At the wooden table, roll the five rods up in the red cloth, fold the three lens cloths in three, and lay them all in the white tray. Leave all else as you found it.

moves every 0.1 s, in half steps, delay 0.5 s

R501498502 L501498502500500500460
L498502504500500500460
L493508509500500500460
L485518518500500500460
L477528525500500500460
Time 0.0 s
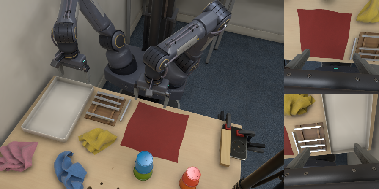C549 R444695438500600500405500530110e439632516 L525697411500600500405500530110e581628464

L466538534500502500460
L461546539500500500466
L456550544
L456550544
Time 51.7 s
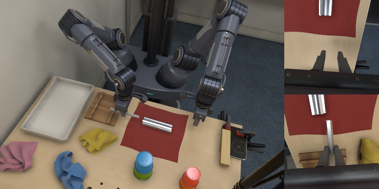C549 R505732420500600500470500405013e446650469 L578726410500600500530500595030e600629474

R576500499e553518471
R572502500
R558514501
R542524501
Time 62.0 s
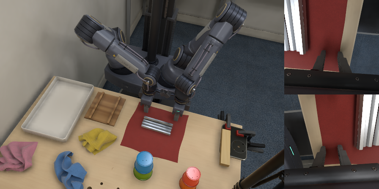C549 R525746439500600500470500404030e460650463 L561746429500600500530500596030e598630468

R498504497 L498502497
R498504497498500501494 L498502497498500501494
L498502497
R496504498500500500494 L499504498499500498494
R496504498 L498504497
R496504498500500500496 L498502497500500500496
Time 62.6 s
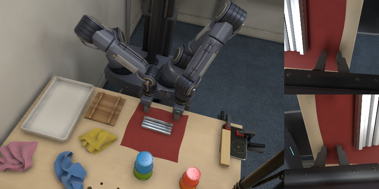C549 R525746439500600500470500405024e460650463 L560746428500600500530500596024e597630467

R496504498 L498502497
R496504498498500501497 L499504498498500501497
R496504498 L498504497
R497504499501500502497 L499504498500500500497
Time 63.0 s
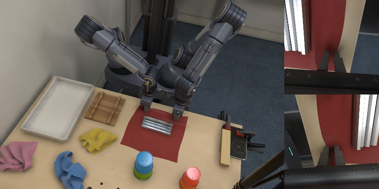C549 R525746438500600500470500405013e460650463 L560746428501600500530500596013e597631467

hold
hold
R498504501500498500504
hold
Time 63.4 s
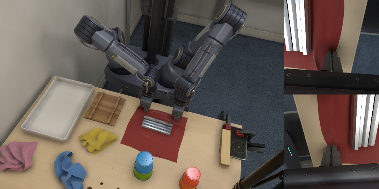C549 R524746437500600499469499405002e460650463 L560746427500600499530501596002e597631466

hold
hold
hold
hold
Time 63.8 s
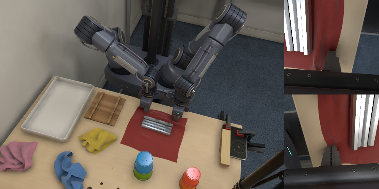C549 R524746437500600500470500405002e460650462 L560746427500600500530500596000e597631466

L501504502500500500532
L500504504
hold
L501504506
L501504506
L501504506
hold
L501504506
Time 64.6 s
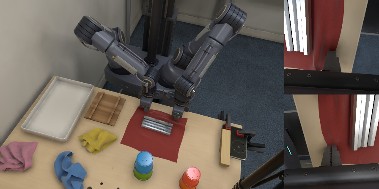C549 R524746437500600500470500405002e460650462 L560746427500600500530500596004e597631466

hold
hold
hold
hold
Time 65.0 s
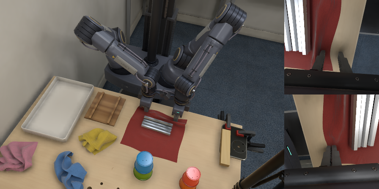C549 R524746437500600500470500405002e460650462 L560746427500600499530501596032e597630467

hold
hold
hold
L501506506
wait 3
L502504508503500498494
L503504510
L504506511
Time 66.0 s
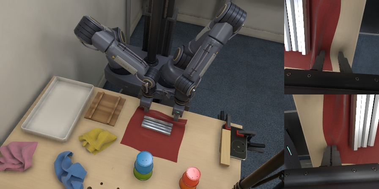C549 R524746437500600500470500405002e460650462 L560746428500600499530501596033e597630467

L504506514
L504506514502500499494
L504506514
L505506513502500499494
L505506513
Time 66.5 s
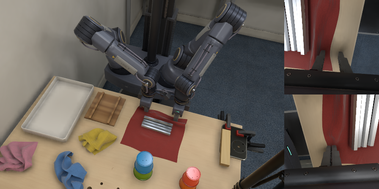C549 R524746437500600500470500405002e460650462 L560746429500600499530500596027e598630468

L503506512
L503506512
L504506514
L504506514
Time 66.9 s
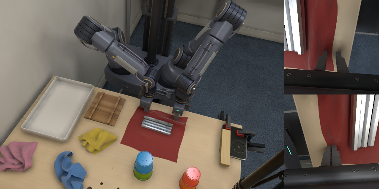C549 R524746437500600500470500405002e460650462 L561746430500600499530501596016e598630469

hold
hold
hold
L501498506
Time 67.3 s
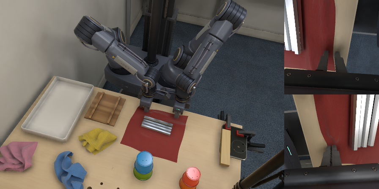C549 R524746437500600500470500405002e460650462 L561746432500600499529501596016e598630470

L501492506504502500500
L500490500
L497492495
hold
L499498498
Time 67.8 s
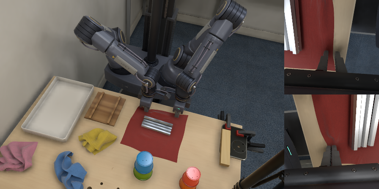C549 R524746437500600500470500405002e460650462 L562746433500600500529500596016e598629471

hold
hold
L499498498499500498519
L497498495
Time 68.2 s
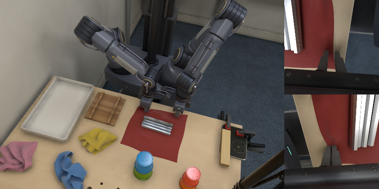C549 R524746437500600500470500405002e460650462 L561744432500600501530499595016e598629471

L495498491498500501500
L495500487
L495500487498498501500
L495502487
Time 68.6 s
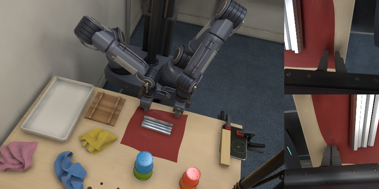C549 R524746437500600500470500405002e460650462 L562744432501600501530499595016e598629471

L496504493
L498504497
hold
hold
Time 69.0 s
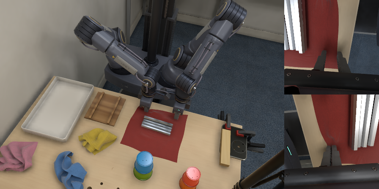C549 R524746437500600500470500405002e460650462 L560744429500600500529500596035e598630469

hold
L497502499
L498504497497502499500
hold
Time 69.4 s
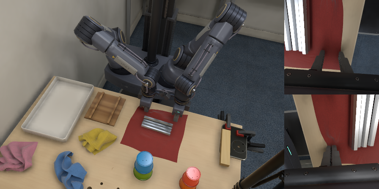C549 R524746437500600500470500405002e460650462 L560745428500600500529500596035e597630467

L498500501500500500500
L499498503500500500497
L499498503500500500496
L499498503500500500490
hold
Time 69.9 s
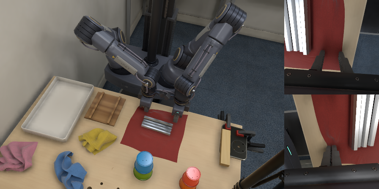C549 R524746437500600500470500405002e460650462 L560746427500600499530501595035e597630467

L500500500500500500510
hold
hold
hold
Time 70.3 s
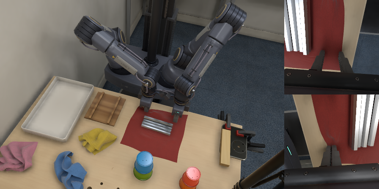C549 R524746437500600500470500405002e460650462 L560746427500600499530500595025e597630467

hold
hold
L499500503
L499502503
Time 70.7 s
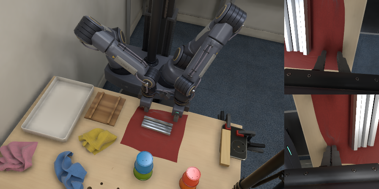C549 R524746437500600500470500405002e460650462 L560746427500600499530500595034e597631466

L499504503
L499506503
hold
L499504503
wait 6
L499502503501500502500
hold
L499504503
hold
hold
L499504503500500500496
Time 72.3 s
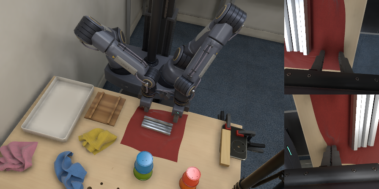C549 R524746437500600500470500405002e460650462 L560746427500600500530500595034e597631466

hold
L498504501500500500496
hold
L501504502500500500496
hold
L499502503500500500496
L499504503
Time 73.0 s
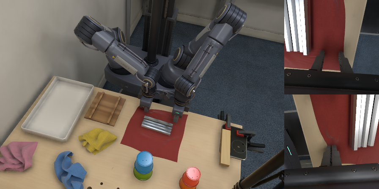C549 R524746437500600500470500405002e460650462 L560746427500600500530500595034e597631466

L501504502500500500505
L501504502500500500505
hold
L499504503500500500505
hold
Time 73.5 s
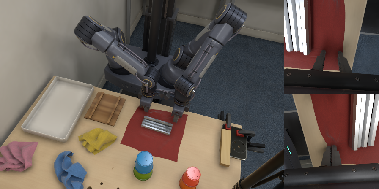C549 R524746437500600500470500405002e460650462 L560746427500600500530500595027e597631466

L501504502500500500505
hold
L500504500500500500505
hold
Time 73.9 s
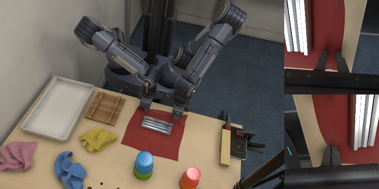C549 R524746437500600500470500405002e460650462 L560746427500600500530500595019e597631466

L501504502500500500505
hold
L499502503500500500505
L499504503
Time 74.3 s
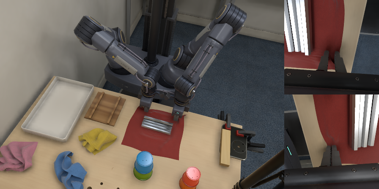C549 R524746437500600500470500405002e460650462 L560746427500600501530500595010e597631466

L501504502500500500505
hold
L501504502500500500505
hold
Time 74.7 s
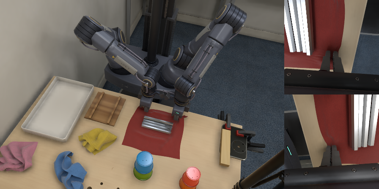C549 R524746437500600500470500405002e460650462 L560746427500600501530500595003e597631466

hold
hold
L500504500
hold
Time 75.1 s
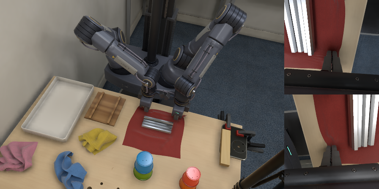C549 R524746437500600500470500405002e460650462 L560746427500600501530500595002e597631466

hold
L500504500
hold
L499502498
hold
L499504498
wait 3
R498502501 L500502500
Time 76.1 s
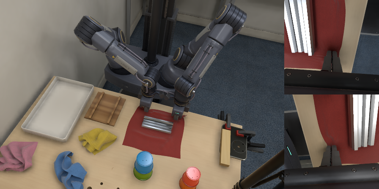C549 R524746437500600500470500405002e460650462 L560746427500600501530499595002e597631465

R497498499503502498500 L499500498503500498500
R499494498508502498500 L501496497508500498500
R499488498511500496500 L499492498511502496500
R499484498511498496500 L499488498511500496500
R498480497511500496500 L498484497511500496500
R497478495514500496500 L498482497511500496500
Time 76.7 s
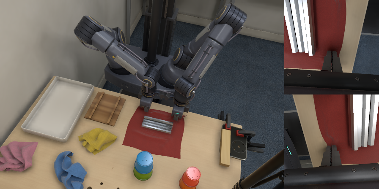C549 R524746437500600500470500405002e460651462 L560746426500600501530499595002e597631465

R495478491514500496500 L497482495513500495500
R495478487513500495500 L495482491513500495500
R495480487513500495500 L496482489514500496500
R493482483514500496500 L496484489514500496500
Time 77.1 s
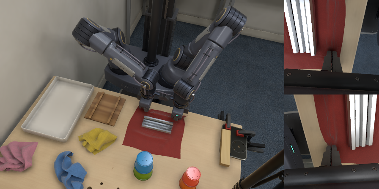C549 R524743436503600508470509405002e457653461 L559744425503600509530491595002e596632462

R493484483512500497500 L495486487511500496500
R493486481512500497500 L494488485511500496500
R492490479511500496500 L494490485513500495500
R492494479513500495500 L493494483513500495500
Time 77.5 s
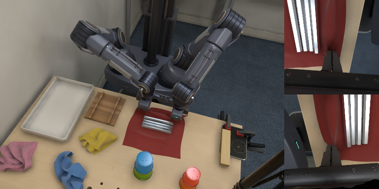C549 R523738433507598519471520407002e455655459 L559740423506598519529480593002e595633458

R491496477513500495500 L494496482513500495500
R492502479512500497500 L494498482511500496500
R492506479512500497500 L495502484511500496500
R492508482514500496500 L494502485514502496500
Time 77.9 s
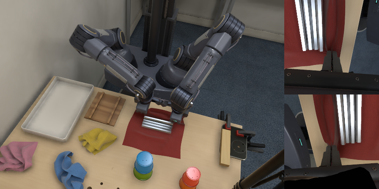C549 R522736429508596527471528409002e455659457 L558738420508596527529472591002e593636452

R494508485513500495500 L495502487514500496500
R494506490511500496500 L497502490511500496500
R496506493510500497500 L499502494510500497500
R497502495506500499500 L498500497507500496500
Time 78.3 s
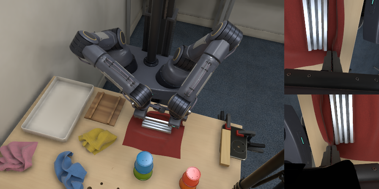C549 R520736425511593536472538412002e456664453 L556737417511593536528462588002e590640445

R498502497506500499500 L498500497505500497500
hold
hold
hold
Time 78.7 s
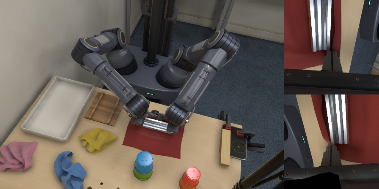C549 R519737421514588544474547416002e457669450 L556738414514589544527454584002e588643439

hold
hold
hold
R498498501503500498500 L498498501504500500500
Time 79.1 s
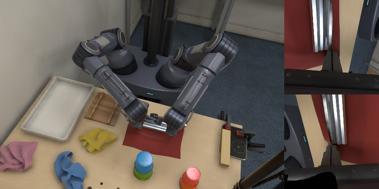C549 R519738420515587548474550417002e458671449 L555738413515587547526450583002e587645437

R499498498508500498500 L499498498508500498500
R498500497512500497500 L498498497513500495500
R498498497516500495500 L497498495516500495500
R498498497515500494500 L497498495516500495500
R497498495516500495500 L497498495516500495500
R497498495516500495500 L497496495516500495500
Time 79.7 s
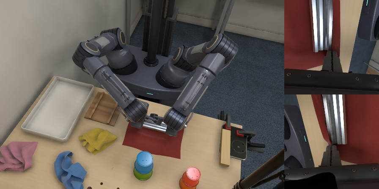C549 R519738420516585550474552419002e458672448 L555738413516585550526448581002e586646436

R497498495516500495500 L497496495516500495500
R498498497516500495500 L497498495515500494500
R499498498516500495500 L497498495515500494500
R499498498513500495500 L498498497513500495500
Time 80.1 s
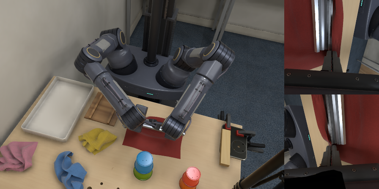C549 R519738419519579559476562425002e460677445 L555738411518579559524438575002e584651431

R497498499510500497500 L498498501510500497500
L499498503506500499500
hold
hold
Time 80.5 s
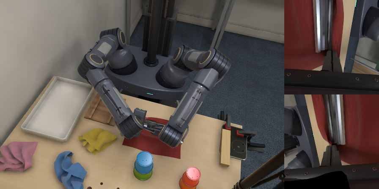C549 R518737418521571568478571433002e463683443 L554738410521571568521429567002e580656426

hold
L498498501497500499528
L497496499494500501500
L498492497492500502500
